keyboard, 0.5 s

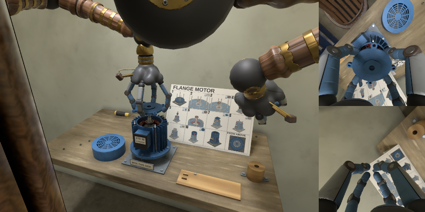R 358 281 628, 53 57 62, -84 27 47, 19, tips 0 -19 179, 19 0 178, 0 19 178, -20 0 178. L -54 320 748, 0 100 -1, -96 0 29, 109, tips 0 60 179, 62 0 179, -1 -68 178, -67 1 179. Base. Camera 569, -1 39 92, 100 2 0

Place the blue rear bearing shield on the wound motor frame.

L> f28 s2 q1 x15 index 0 1 0 middle 1 -1 1 ring 0 -1 0
